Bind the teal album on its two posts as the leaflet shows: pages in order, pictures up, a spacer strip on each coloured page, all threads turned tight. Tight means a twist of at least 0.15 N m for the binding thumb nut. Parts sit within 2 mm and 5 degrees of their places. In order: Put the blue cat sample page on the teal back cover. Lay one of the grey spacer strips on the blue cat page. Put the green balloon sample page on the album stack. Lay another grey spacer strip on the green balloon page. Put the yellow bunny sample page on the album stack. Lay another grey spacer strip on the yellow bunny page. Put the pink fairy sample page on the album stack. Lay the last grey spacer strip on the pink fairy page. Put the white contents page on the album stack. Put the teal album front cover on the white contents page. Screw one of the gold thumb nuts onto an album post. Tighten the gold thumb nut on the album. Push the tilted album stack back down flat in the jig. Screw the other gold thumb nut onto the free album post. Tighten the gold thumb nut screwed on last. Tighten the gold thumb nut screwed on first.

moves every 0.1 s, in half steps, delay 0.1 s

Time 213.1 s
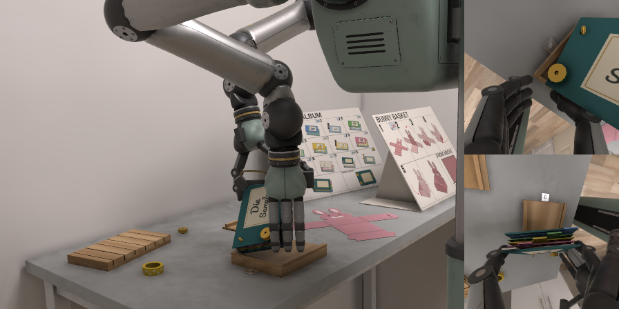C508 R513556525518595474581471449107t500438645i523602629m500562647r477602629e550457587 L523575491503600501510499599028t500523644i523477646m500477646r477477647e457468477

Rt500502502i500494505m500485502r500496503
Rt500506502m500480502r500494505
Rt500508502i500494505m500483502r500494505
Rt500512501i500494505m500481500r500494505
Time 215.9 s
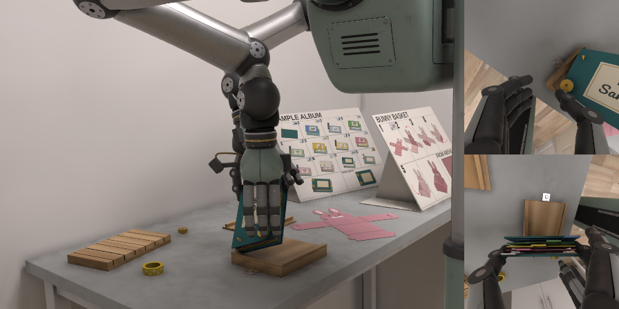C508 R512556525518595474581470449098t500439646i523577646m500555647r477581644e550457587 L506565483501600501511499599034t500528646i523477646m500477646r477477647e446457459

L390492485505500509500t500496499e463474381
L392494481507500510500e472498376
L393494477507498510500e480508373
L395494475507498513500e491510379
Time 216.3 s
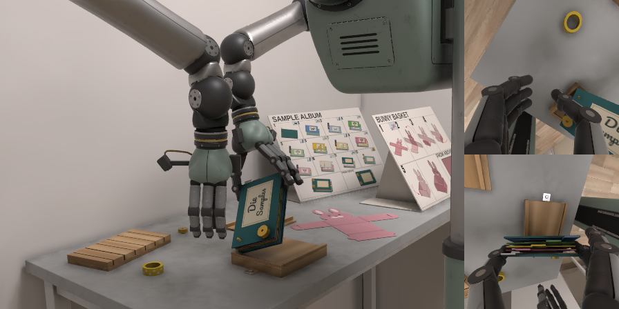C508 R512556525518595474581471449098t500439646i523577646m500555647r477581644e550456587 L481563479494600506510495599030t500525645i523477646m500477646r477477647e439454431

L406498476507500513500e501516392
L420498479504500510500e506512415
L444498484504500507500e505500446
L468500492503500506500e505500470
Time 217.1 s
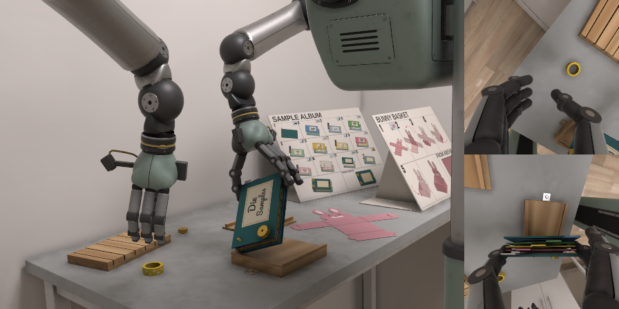C508 R512556525518595474581471449098t500439646i523577646m500555647r477581644e550456587 L461563475486598510511491599030t500525645i523477646m500477646r477477647e440456410

R503500497501502501500
R510502493505504506500
R519504488510504510500
R526506484514508515500
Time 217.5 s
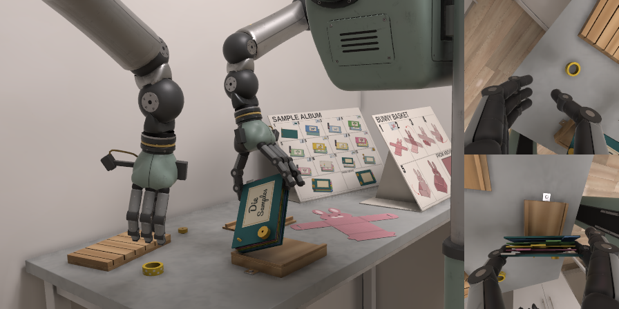C508 R514557524514596477581476447098t500439646i523577646m500555647r477581644e551456587 L461563475486598510511491599030t500525645i523477646m500477646r477477647e440456410

R530508480518510519500
R533514480518510522500
R535518484515510522500
R533522491509512522500
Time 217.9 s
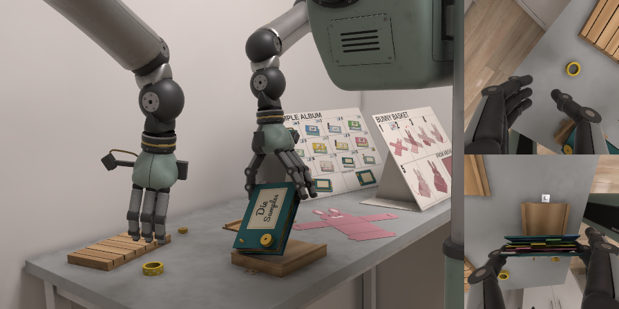C508 R520559521500599488579492440098t500440646i523577646m500555647r477581644e551457588 L461563475486598510511491599030t500525645i523477646m500477646r477477647e440456410

R531526495506510521500
R528528501501506518500
R525530507495504515500t500509501
R521532511492502512500
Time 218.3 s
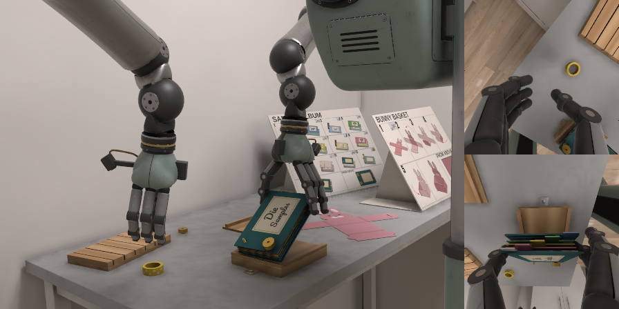C508 R526566521484598490575505434098t500439646i523577646m500554647r477581644e559465592 L461563475486598510511491599030t500525645i523477646m500477646r477477647e440456410

R519534512491500511500
R518536511491500511500e574534529
R515534510491498511500
R511530509491498511500
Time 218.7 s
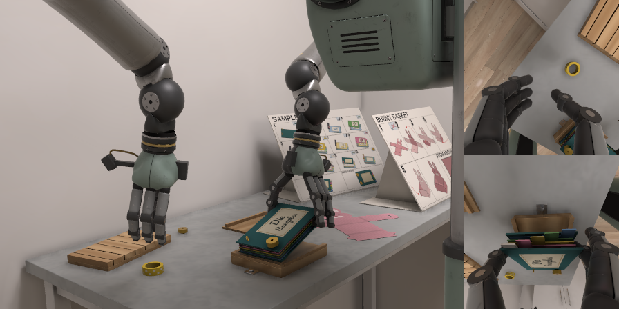C508 R529573524477596483574506434098t500439645i523577646m500554647r477581644e575472598 L461563475486598510511491599030t500525645i523477646m500477646r477477647e440456410

R511524506494500508500
R507512504497500506500
R503504500
R501500499
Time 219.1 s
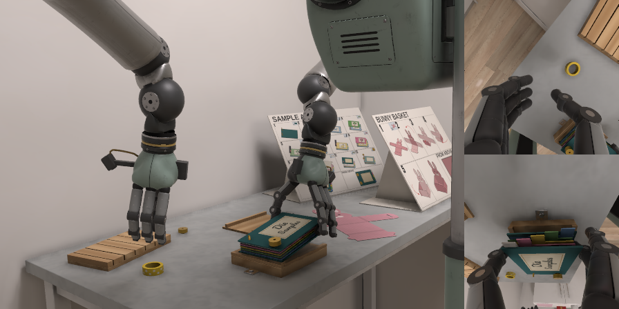C508 R530577525473594479574506433098t500439645i523577646m500554647r477581644e582475600 L461563475486598510511491599030t500525645i523477646m500477646r477477647e440456410

hold
hold
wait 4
R506498497
R509496497
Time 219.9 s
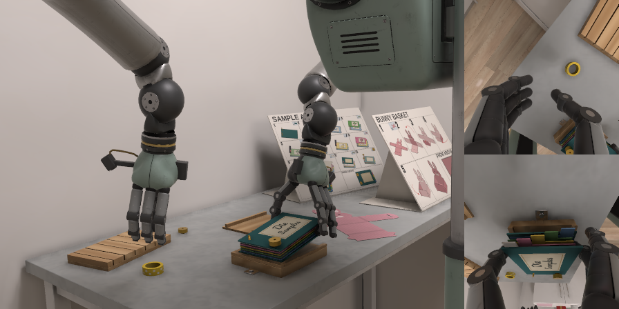C508 R531577525473594479574506433098t500439645i523577646m500554647r477581644e583476600 L461563475486598510511491599030t500525645i523477646m500477646r477477647e440456410

R509496497
hold
hold
hold
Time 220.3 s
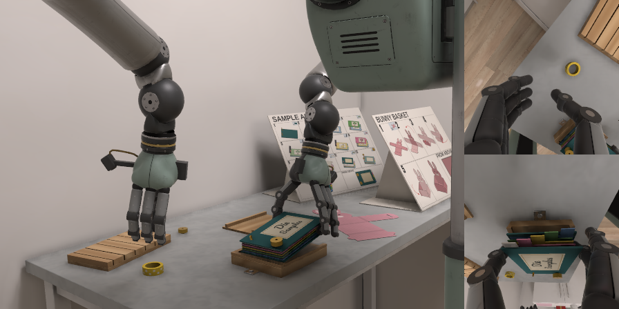C508 R531576525473594480574506433097t500439645i523577646m500554647r477581644e583476600 L461563475486598510511491599030t500525645i523477646m500477646r477477647e440456410

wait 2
R501500501
R498500504499502501500
R498502504
R499508501498502504500
R500516500497500506500
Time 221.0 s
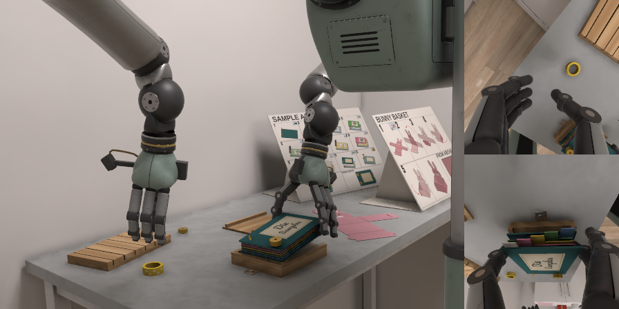C508 R531577526472594479573506432097t500439645i523577646m500554647r477581644e585476600 L461563475486598510511491599030t500525645i523477646m500477646r477477647e440456410

R503518500496500504500
R503514500496500504500
R503510500497500506500
R503508500498500504500
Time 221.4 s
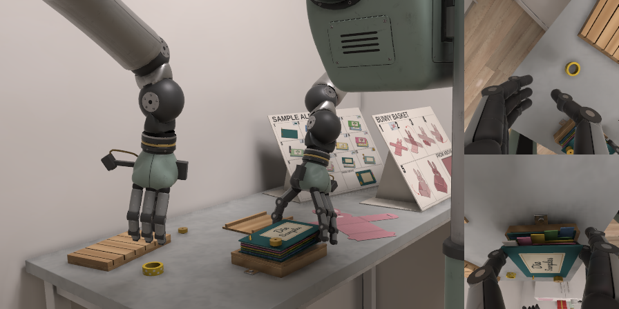C508 R531581526469592475573506432097t500439645i523577646m500554647r477581644e591479600 L461563475486598510511491599030t500525645i523477646m500477646r477477647e440456410

hold
R501500499
hold
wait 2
R501500499500502500500
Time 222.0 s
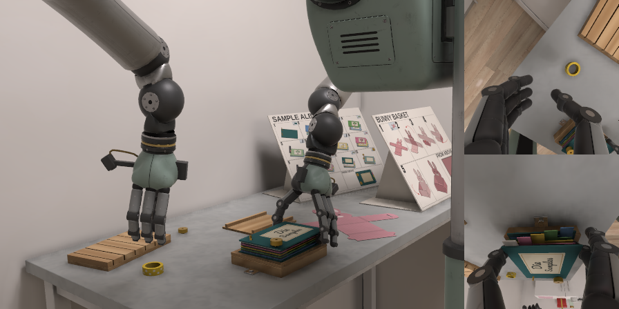C508 R531582526468591475573507432097t500439645i523577646m500554647r477581644e592480600 L461563475486598510511491599030t500525645i523477646m500477646r477477647e440456410

R501500499500504500500
R501498499501504501500
R501498501
hold
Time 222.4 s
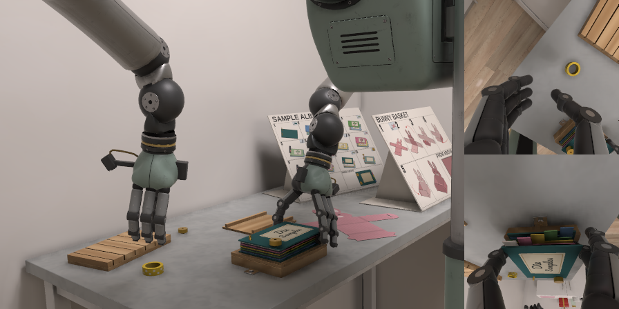C508 R531582526468591475572507430097t500439645i523577646m500554647r477581644e592480600 L461563475486598510511491599030t500525645i523477646m500477646r477477647e440456410

R501500501500502500500
R501502499
R501504499
hold
hold
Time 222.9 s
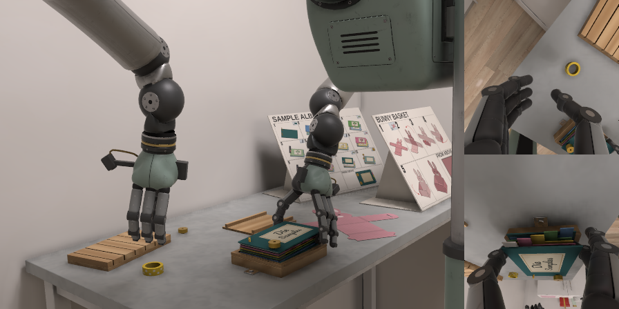C508 R531582526468591475571506430097t500439645i523577646m500554647r477581644e593480600 L461563475486598510511491599030t500525645i523477646m500477646r477477647e440456410

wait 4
Rt500508502m500490501r500499500
Rt500502502i500499500m500496503r500497501
Rt500496502i500498501m500508503r500496502
Rt500488500i500497501m500513501r500495502
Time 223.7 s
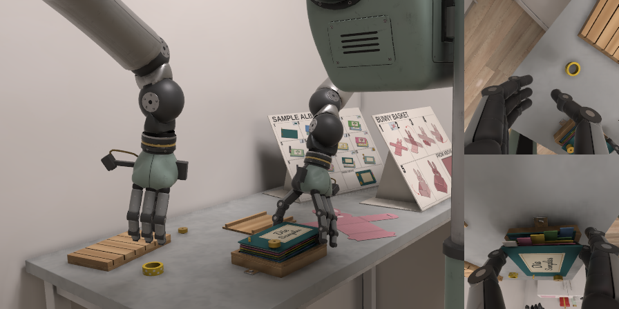C508 R531582526468591475571506430099t500438646i523577646m500554647r477579645e593480600 L461563475486598510511491599030t500525645i523477646m500477646r477477647e440456410

Rm500518499r500495502
hold
Rt500495499m500510498
Rt500497499m500505499 L501498499
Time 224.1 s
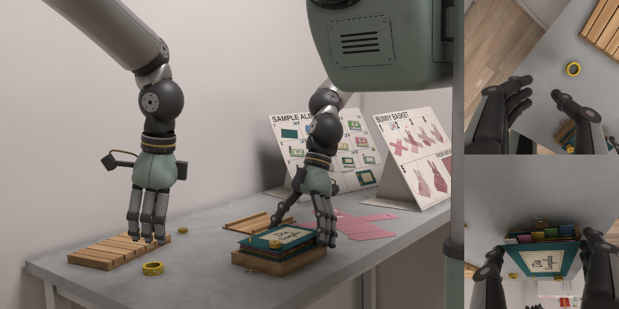C508 R531582526468591475571506430126t500426646i523574647m500572647r477574647e593480600 L461563475486598510511491599030t500525645i523477646m500477646r477477647e440456410

Rm500502499
R503488500t500503500i500496500m500497500r500496500
R506470503t500507500i500493500m500492500r500493500
R507450504t500510500i500490500m500490500r500491500e505464509
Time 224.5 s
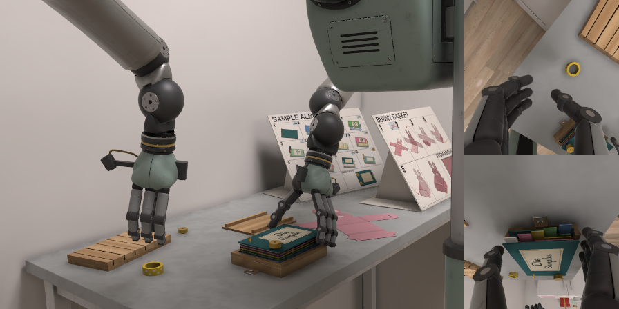C508 R532579527467591475571506430125t500428646i523570647m500570647r477570647e594479601 L461563475486598510511491599030t500525645i523477646m500477646r477477647e440456410

R507438504t500510499i500490499m500489499r500490499
R491440514508496500500t500509499i500490499m500489499r500490499
R459448530523492501500t500507500i500490500m500489500r500490500
R431466543535490500500t500506500i500489500m500490500r500490500
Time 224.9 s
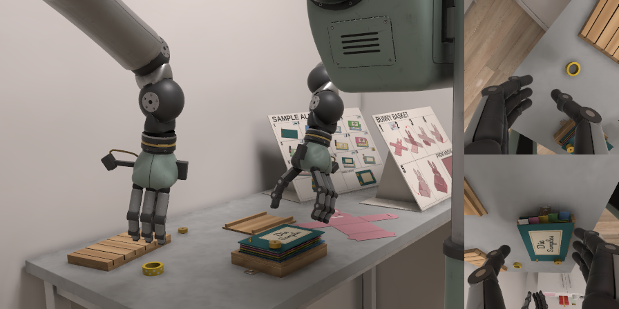C508 R529567530467593481573512433100t500439645i523557646m500557646r477558647e589469602 L461563475486598510511491599030t500525645i523477646m500477646r477477647e440456410

R408490551542488499500t500506500i500489500m500489500r500489500e360456470
R398504552542484499500t500507499i500488500m500489500r500488500e367468460
R396506553537482501500t500508499i500488500m500488500r500488500e400480460
R400506555527480502500t500508499i500488500m500488500r500488500e434484471
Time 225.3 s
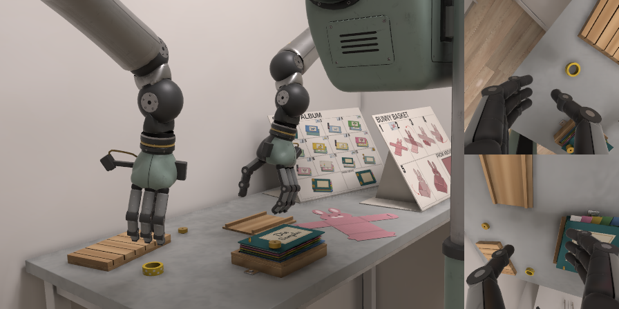C508 R507566543468595506580530448080t500446645i523544646m500544646r477544647e563462595 L460563475486599510511491599030t500525645i523477646m500477646r477477647e440456410

R406508558520476501500t500509500i500488500m500488500r500488500
R405508559512474495500t500510500i500489500m500489500r500488500
R399506559503472486500t500510500i500495500m500495500r500495500
R406506555499474476500t500510500i500495500m500495500r500495500
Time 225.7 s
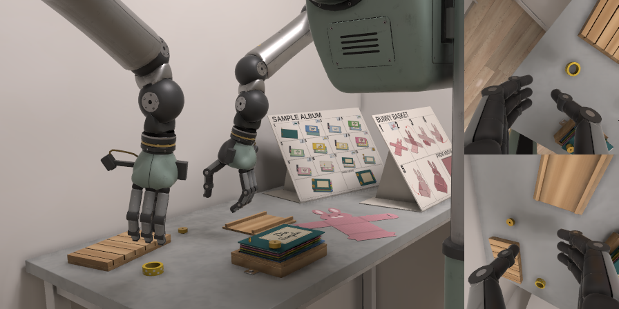C508 R485568556472596508590529467058t500456645i523532646m500532646r477532647e554460590 L461563475486598510511491599030t500525645i523477646m500477646r477477647e440456410

R416506548495476472500t500510500e424492445
R425504543494480470500t500511500e412492429
R438514536495484474500t500503500i500498500m500498500r500497500e415514421
R449528531496486479500i500499500m500499500r500499500e424536412
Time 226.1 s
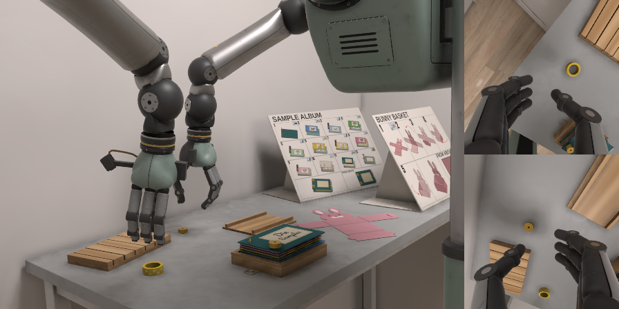C508 R468571565493600502598507482045t500466645i523529646m500529646r477529647e537460575 L460563475486598510511491599030t500525645i523477646m500477646r477477647e440456410

R462536524496488484500t500502500
R480530513t500502500
R496522504t500506499i500497499m500498499r500497499
Rt500502500i500501500m500501500r500501500
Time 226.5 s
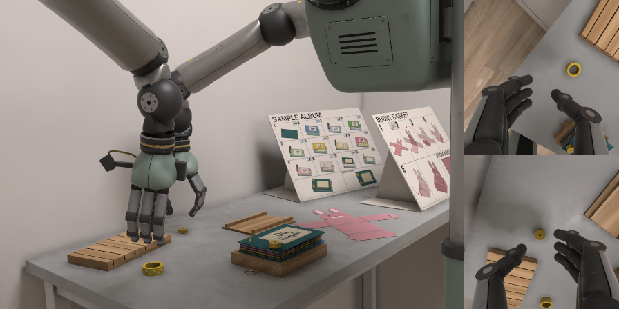C508 R463578569500600499599500487043t500467645i523528646m500528646r477528647e528467564 L460563475486598510511491599030t500525645i523477646m500477646r477477647e440456410

Rt500502500i500499500m500499500r500499500
Ri500502500m500501500r500502500
Ri500501500m500501500r500501500
hold
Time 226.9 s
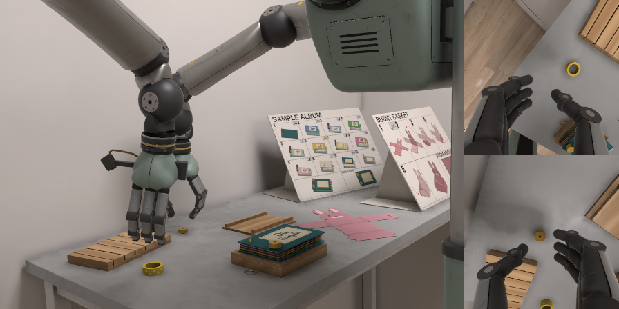C508 R463578569500600500599500487042t500469645i523529646m500528646r477529646e528468564 L461563475486598510511491599030t500525645i523477646m500477646r477477647e440456410

hold
hold
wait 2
R506498500
R507498502
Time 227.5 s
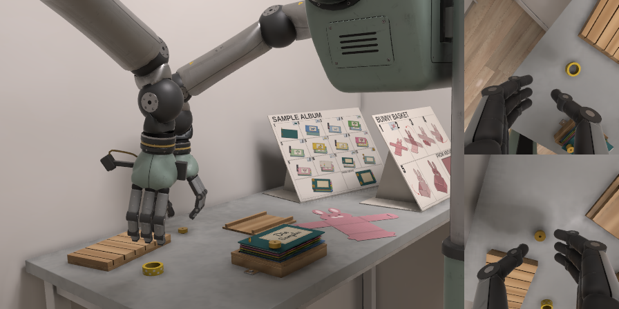C508 R463578569500600500599500487042t500469645i523529646m500529646r477529646e528467564 L461563475486598510511491599030t500525645i523477646m500477646r477477647e440456410

hold
hold
hold
R503504500t500502500i500498500m500498500r500498500 L511498509500496497500t500503500i500497500m500497500r500497499
R501512501500498500500t500501500i500500501m500500501r500499500 L522498521499492493500t500506500i500494500m500494500r500494499
